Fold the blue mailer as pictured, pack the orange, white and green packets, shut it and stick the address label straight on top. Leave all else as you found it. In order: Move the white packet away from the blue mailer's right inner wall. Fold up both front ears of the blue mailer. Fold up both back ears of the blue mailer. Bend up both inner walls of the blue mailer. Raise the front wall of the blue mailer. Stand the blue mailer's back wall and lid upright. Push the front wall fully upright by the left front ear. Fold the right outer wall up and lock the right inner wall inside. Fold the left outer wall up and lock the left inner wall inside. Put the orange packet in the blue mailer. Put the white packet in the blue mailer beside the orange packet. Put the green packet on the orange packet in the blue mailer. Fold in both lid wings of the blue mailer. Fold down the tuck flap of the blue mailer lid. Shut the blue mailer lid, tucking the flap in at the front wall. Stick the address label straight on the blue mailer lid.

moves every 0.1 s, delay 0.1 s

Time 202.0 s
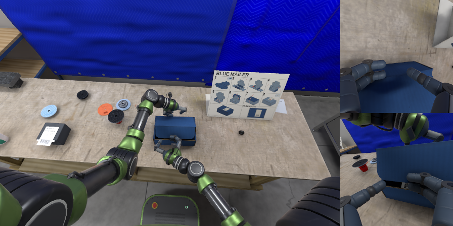C557 R492693336470526592595509529040t500471630i512528630m488530632e567653219 L509703380535593514593466487039t500529629i512472631m488473630e452647291 E503557

R499490502491500501500m500500499
R498483495478500502500 L500498500
R499479492471500503500i500501501 L501495503
R499476493467500503500 L501490506
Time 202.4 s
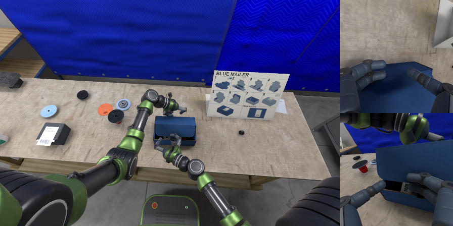C557 R491691337470532590595512528040t500471630i512528630m488529631e566653219 L509703380535593514593466488039t500529629i512472631m488473630e452647290 E503557

R500474496464500503500m500499499 L500481506m500500501
R500471499461500502500i500501501 L499473502
R501470501460501502500 L499468493m500499501
R501469501460501501500 L499467485m500499500
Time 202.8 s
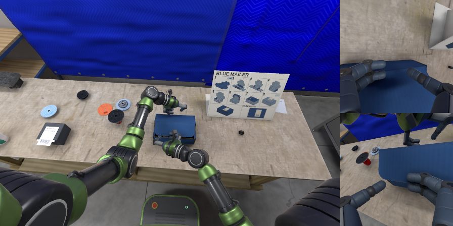C557 R491683335467565568594526520040t500471630i512528631m488529630e562655223 L509696381535592514593466488039t500529629i512472631m488473631e452647291 E503557

R502469501460501501500 L499468479
R502471500464500501500 L499471478
R502479500474500501500 L499480483
Ri500499500
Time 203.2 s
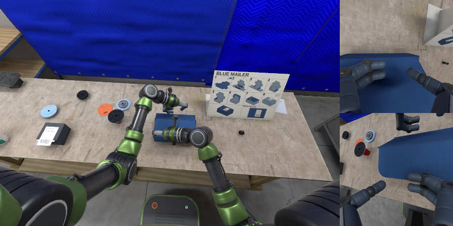C557 R491675335466584542594533509040t500471630i512529631m488529630e556657234 L509688376535592515593466488039t500529629i512472631m488472631e452649287 E503557

hold
L500497498
hold
hold
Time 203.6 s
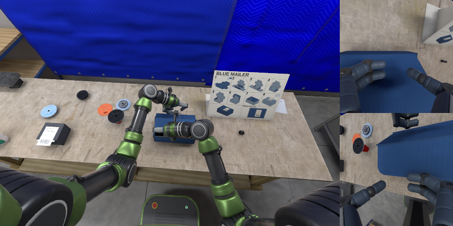C557 R492674335466588534594534507040t500471630i512528631m488529630e554657239 L509686374535593514593466488039t500529629i512472631m488472631e451650285 E503557

hold
hold
R499499499
hold
R499499498 L500499499
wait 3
R500500504501500500500 L500505502
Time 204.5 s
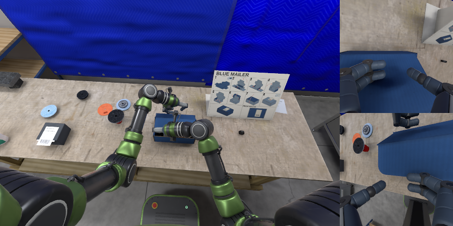C557 R491673335466588534594534507040t500471630i512528631m488529630e554657239 L509686374535592514593466488039t500529629i512472631m488472631e451650285 E503557

R500500509502501500500 L500511504
R500500514503501500500 L501516506500501500500
R501503515504501499500 L501517506
R501516509507501499500 L501514502
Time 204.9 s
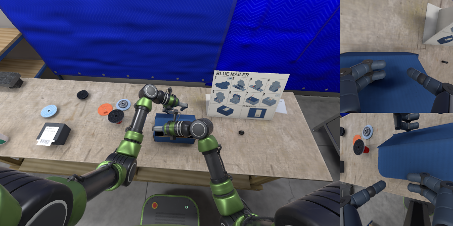C557 R491673337466587536594534507040t500471630i512528631m488529630e553657241 L509689376535593514593466488039t500529629i512472631m488472631e451649286 E503557

R500531502511500499500 L500511498
R500544495514500499500 L500508495
R500548493516500499500i500501500 L500507493
R500543498518500499500 L500506493
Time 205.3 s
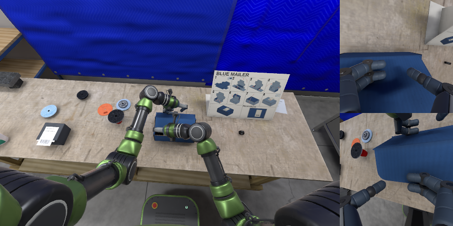C557 R491681339467584544594532509039t500471630i512527631m488529630e555657237 L509692376535593514593466487039t500529629i512472631m488473630e452649287 E503557

R501536504520500499500m500499500 L500505495
R501529509522500499500 L499504496m500498501
R501526510521500498500 L499503496
R501522507513500499500i500502501 L499504493
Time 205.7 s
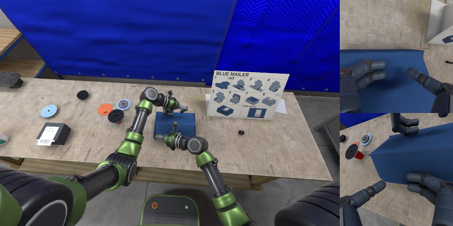C557 R491693341468572562595528516039t500471630i512527630m488528630e558656229 L509694375535593514593466487039t500529629i512472631m488473630e451650286 E503557

R501518503504500499500 L499504489
R501512499497500500500i500503501 L499504486m500498502
R500507497494500500500 L499503484
R500504495492500501500i500504502 L499502483
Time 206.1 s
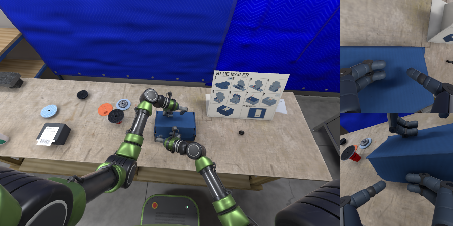C557 R492699342469568567595526518039t500471630i512526630m488528630e559656229 L509695373535593514593467487039t500529629i512472631m488473630e451650284 E503557

R500502493492500501500 L499501483m500497502
R502500488 L499501485
R505497481 L499503487
R514493476i500503501 L499506489
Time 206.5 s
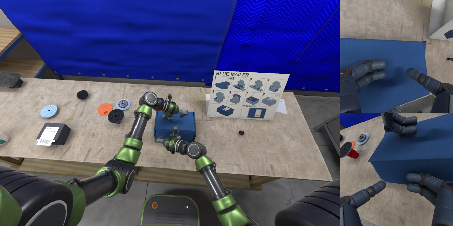C557 R492700339469573561595528515040t500471630i512528631m488528630e559656228 L508695368535593514593467487040t500529629i512472631m488472631e450652279 E503557

R523489474 L500508490
R530487475i500499500 L500510492m500498500
R534485476i500498499 L500510493
R535485477 L499502493
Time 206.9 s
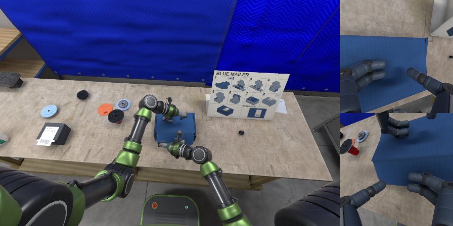C557 R499697332469573560595528515040t500471630i512530631m488528630e561654218 L508697366535593514593467487040t500529629i512472631m488472631e450653277 E503557

R534485478 L499493490
R524489483 L498489479
R514493489 L498491468
L498500464
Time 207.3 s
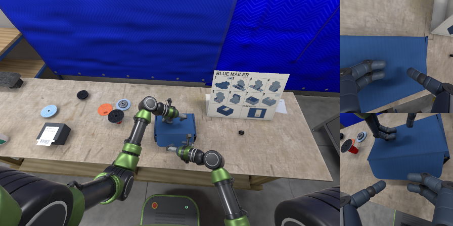C557 R508693326469573560595528515040t500471630i512529631m488528630e559651211 L508697363535593514593466487040t500529629i512472631m488471631e449654274 E503557

L498508468
L498514478m500500501
R500500500 L499517488m500500501
L499514495
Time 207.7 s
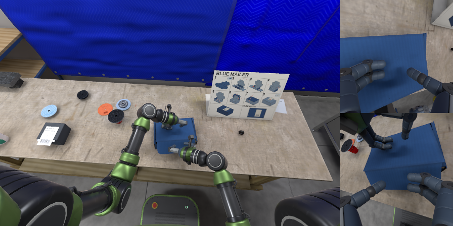C557 R509693325469573560595528515040t500471630i512529631m488528630e559651210 L507698354535593514593467487040t500529629i512472631m488472631e447656265 E503557

L500510497
L500504498m500498501
L500500498
L500492498m500496502
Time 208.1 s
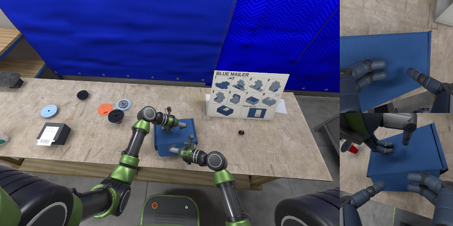C557 R509693326469573560595528515040t500471630i512529631m488528630e559651210 L507700353535593514593467487038t500529629i512472631m488474629e447656265 E503557

L500484499
L500473499m500496502
L499467499
L499472499
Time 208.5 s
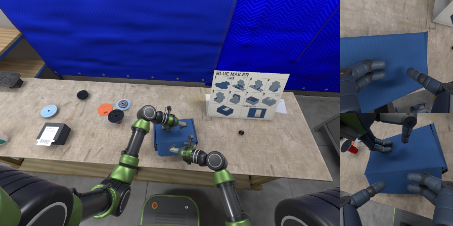C557 R509693325469573560595528515040t500471630i512529631m488528630e558651210 L507695353535593514593467487040t500529629i512472631m488471631e447656264 E503557

hold
Lm500501499
Lm500502499
hold
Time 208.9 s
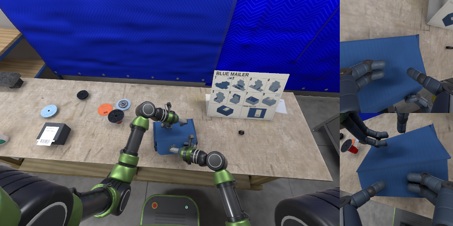C557 R509693325469573560595528515040t500471630i512529631m488528630e558651210 L507690353535593514593466487040t500529629i512472631m488470631e447656265 E503557

hold
R487501486505495500500m500501500 L498487516500497500500
R474503473511491500500 L496477534500494500500
R463505461515487500500 L494483551500490500500
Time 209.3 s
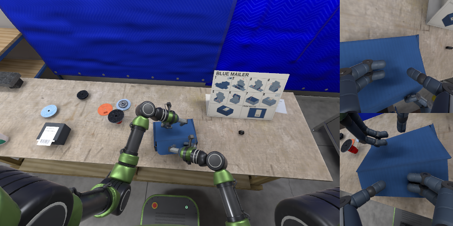C557 R509693325468573561595528516040t500471630i512529631m488528630e559651209 L507689353535593514593466488040t500529629i512472631m488471631e447656265 E503557

R461505460517486500500 L493501557500489500500
R471504469513489501500 L493525555500489500500
R483502481 L493540548501491500500
L495535532501494500500
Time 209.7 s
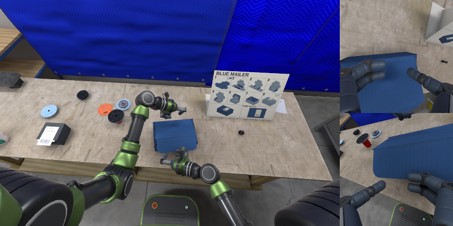C557 R497694314460563567592524533040t500471630i512529631m488528630e569647205 L505688370534593517594466497040t500529629i512472631m488471631e449653278 E503557

R497500496501499500500 L497522516
L498509505
hold
hold
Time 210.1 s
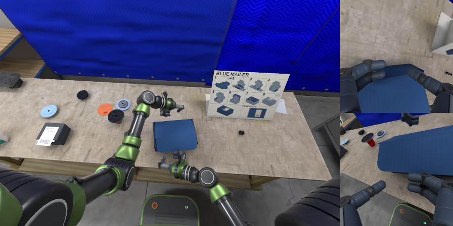C557 R496694312458561567591523536040t500471630i512529631m488528630e571647204 L504697378533592519594466502040t500529629i512472631m488471631e450651282 E503557

hold
R498490504495500500500 L501494490
R498481508489500499500 L502489481
R497472512484500499500 L502485472
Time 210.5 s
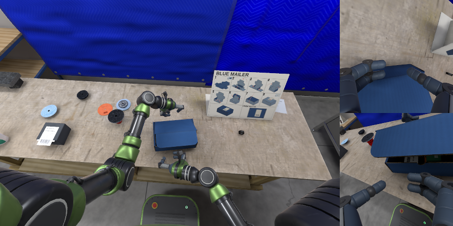C557 R495694312458561567591523535040t500471630i512529631m488528630e571647204 L504697378533592520594466502040t500529629i512472631m488471631e450651282 E503557

R498469513482500498500 L502484469
R498468513481500498500 L502489472
R499471513482500498500 L502494477
R499482512487500498500 L501501482
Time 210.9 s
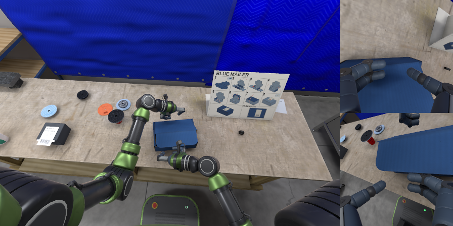C557 R495684317459574553591529530040t500471630i512529631m488528630e564652213 L505692369533592520594466502040t500529629i512472631m488471631e448654273 E503557

R500493511492500499500 L501504486
R499501509 L501504490
R499504506500500500500 L501503493
R499506504506500500500
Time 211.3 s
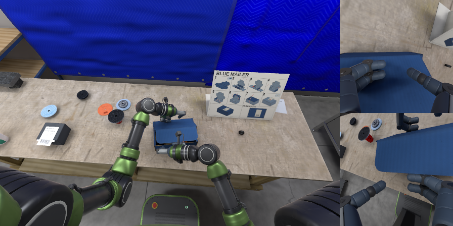C557 R495682319460579546591530527040t500471630i512528630m488528630e562653217 L505693365533592520594466502039t500529629i512472631m488472630e448655270 E503557

R499509503512500501500 L500504495
R499512502517499502500i500499501
R499513502520499502500
R500516503524499502500 Lm500498502
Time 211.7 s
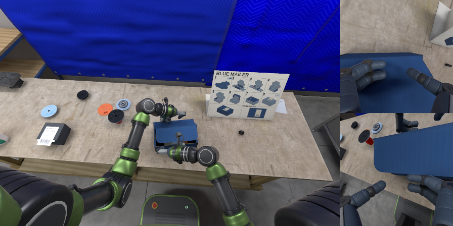C557 R494684321459573555591528531040t500471630i512528631m488528630e563652214 L505693365532593520594467502039t500529629i512472631m488474629e448655270 E503557

R500519504528500502500
R500520507531500503500 Lm500497503
R500520510532500503500
R500519513531500502500 Lm500496503
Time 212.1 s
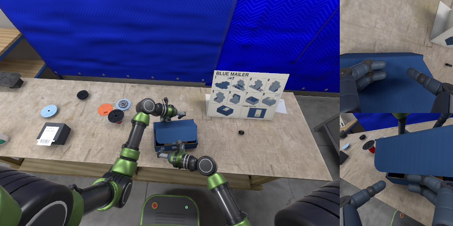C557 R494689323457557570590522537040t500471630i512528631m488528630e566650211 L505693364532593520594467502039t500529629i512472631m488474630e448655270 E503557

R500518515529501502500
R499516517528501502500
R499514516524500502500 L500502499500499499500
R499509511506500500500i500501499 L500500498m500500499
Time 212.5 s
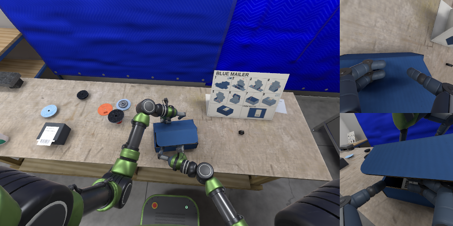C557 R494694327456531585590512542039t500471630i512527631m488528630e565651212 L505694364532593519594467502040t500529629i512472631m488471632e448655270 E503557

R499503506485500498500
R499499502467500497500 L500500497
R499497501459500496500 L500501498
R501501500464500496500 L500502497m500501500
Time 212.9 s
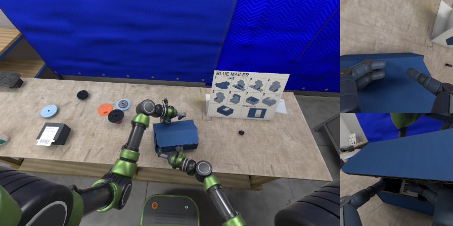C557 R493696330456539581590515542040t500471630i512528630m488528630e563653216 L505694363533592520594466503040t500529629i512472631m488471631e447655269 E503557

R502504499472501496500 L500503497m500501500
R502508497479501497500 L500504497m500501500
R501508497483501498500 L501505496
R501508494484500498500 L501507495
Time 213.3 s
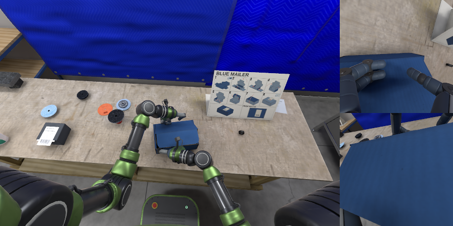C557 R494698330458563565591524535040t500471630i512528630m488528630e561654219 L505695363533592520594466503039t500529629i512472631m488472630e448655268 E503557

R501507491484500499500 L501509494
R501505491488500499500 L501510495m500498501
R500504492 L501511495
Rm500500501 L500511496m500495503
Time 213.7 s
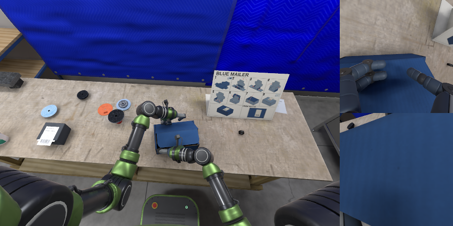C557 R494700328459572557591527531040t500471630i512528630m488528630e560654221 L505695363532593520594467502038t500529629i512472631m488475628e447655269 E503557

R499503496498499500500 Lm500494504
Rm500501502 Lm500493505
Lm500492506
Lm500491506
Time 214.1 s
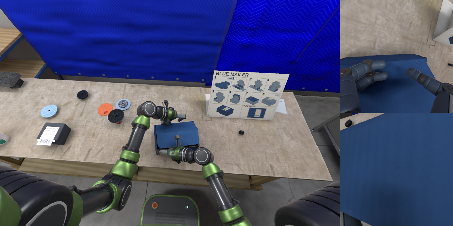C557 R494700327460573555591527530039t500471630i512528630m488527630e560654221 L505696363531593520595467502037t500529629i512472631m488476627e447655269 E503557

Rm500502502 Lm500490507
L501507497m500489507
L500504497m500488507
L500500498m500488507
R499501500 L499495501m500487507
R499498499m500503503 L499490504
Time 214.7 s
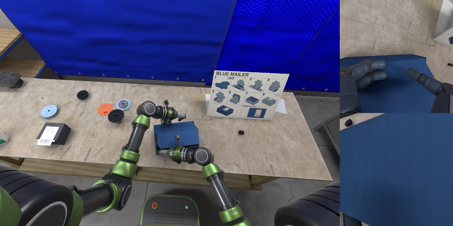C557 R494700327460573555591527530039t500471630i512528630m488526630e560654220 L505696363532593519594467503039t500529629i512472631m488473631e447655269 E503557

R499495495m500504503 L498487511m500490503
R500494489 L498487518m500495501
R502494478m500503501 L498495520m500505497
R503494468 L499505519500499500500m500508496
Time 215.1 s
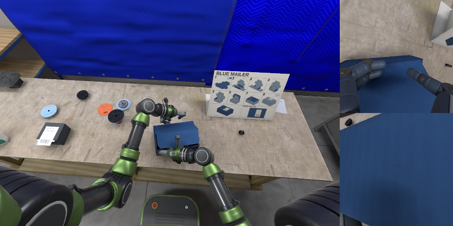C557 R494699325460574554591528530040t500471630i512528630m488529633e561654219 L505693365533593519594466503044t500529629i512472631m488463635e448655271 E503557

R505494457m500499499 L500513517m500508496
R505493450m500498498 L501516515500498500500
R506489448 L500512511
R506485451
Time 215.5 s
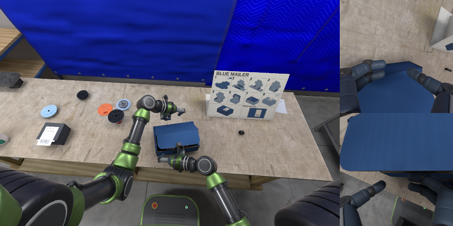C557 R496697312459574554591528530040t500471630i512528630m488529631e568649207 L505696372533593519594466504040t500529629i512472631m488471631e449653277 E503557

R504486465
R502491479
hold
R500499497
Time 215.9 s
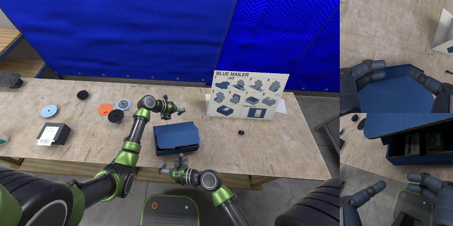C557 R497693302459574554591528531040t500471630i512528630m488528631e574645201 L505697373532593520594466505040t500529629i512472631m488471631e449653278 E503557

L500500499
hold
hold
hold
